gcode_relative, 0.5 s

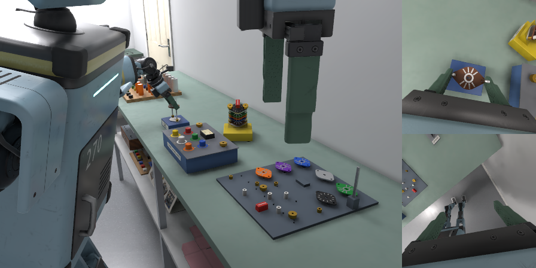R 398 -312 441, 0 0 -100, 0 -100 0, 110. L 160 797 112, 46 20 -86, 40 -91 0, 74. Base. Camera 325 -639 547, -3 93 -37, 100 2 -4

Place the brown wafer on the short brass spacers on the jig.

T2 G91 G1 X0.3 Y0.5 Z-44.0 A0.0 B0.0 C0.0 S83.6
